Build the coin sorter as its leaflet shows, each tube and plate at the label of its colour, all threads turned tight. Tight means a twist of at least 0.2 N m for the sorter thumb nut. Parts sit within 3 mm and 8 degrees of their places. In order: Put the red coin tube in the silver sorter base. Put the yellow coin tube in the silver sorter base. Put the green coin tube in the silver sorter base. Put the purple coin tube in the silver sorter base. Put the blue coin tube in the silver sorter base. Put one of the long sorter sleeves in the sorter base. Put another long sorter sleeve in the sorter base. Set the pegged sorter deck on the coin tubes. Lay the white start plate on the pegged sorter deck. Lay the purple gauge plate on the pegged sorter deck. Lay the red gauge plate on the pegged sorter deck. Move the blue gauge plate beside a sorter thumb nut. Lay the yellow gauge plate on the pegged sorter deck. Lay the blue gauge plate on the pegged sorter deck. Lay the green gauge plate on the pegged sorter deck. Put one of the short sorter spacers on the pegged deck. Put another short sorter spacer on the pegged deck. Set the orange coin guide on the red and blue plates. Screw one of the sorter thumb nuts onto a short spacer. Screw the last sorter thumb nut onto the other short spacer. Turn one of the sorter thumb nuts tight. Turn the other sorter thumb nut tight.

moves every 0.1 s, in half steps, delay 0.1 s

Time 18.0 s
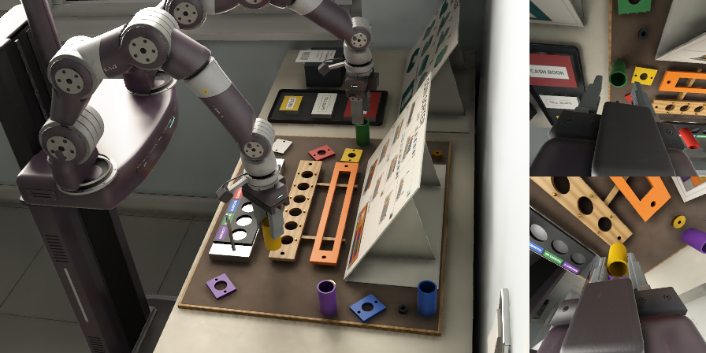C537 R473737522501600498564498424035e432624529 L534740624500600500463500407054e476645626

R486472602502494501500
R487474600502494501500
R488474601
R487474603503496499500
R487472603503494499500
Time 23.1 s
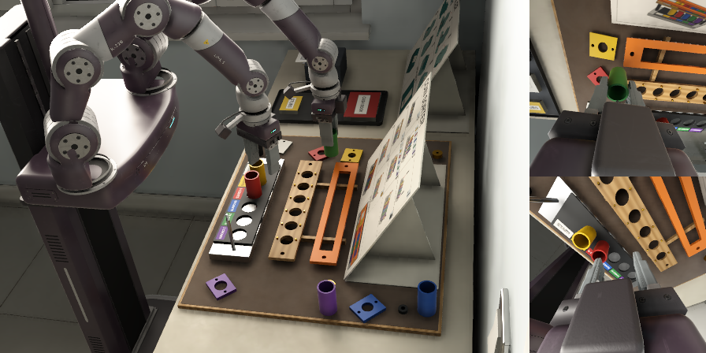C537 R473730563501600501571500429054e428620551 L510741600501600500466501406035e464632612

R532510398498504499500 L419490424499496502500
R532510398498504499500 L419490424499496502500
R532510398498506499500 L417490423499496502500
R532510398 L419490424499496502500
R531510400497504498500 L419492424499496502500
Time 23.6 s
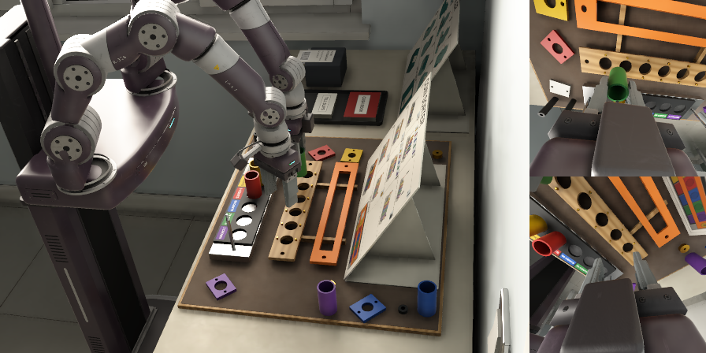C537 R481733536500600501568501426054e434624537 L489739580501600500470501405035e452625600

R531512400497504498500 L419492424499496502500
R531510400498504499500 L419490424499496502500
R533510399498504499500 L419490424499496502500
R533510399498506499500 L420492425499496502500
R532510401 L431502435
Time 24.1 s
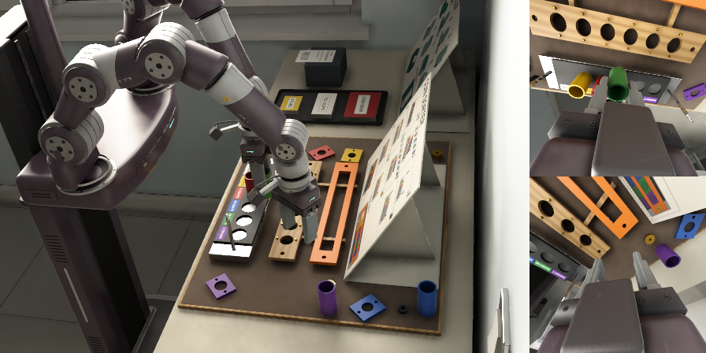C537 R490735509500600500565500424054e440632522 L467737560501600501473501404035e440623589

R531510402498504499500 L445514450497498501500
R530510411 L467524470
R526508423497502498500 L486528488
R518508449 L497518498499500502500
R508508474
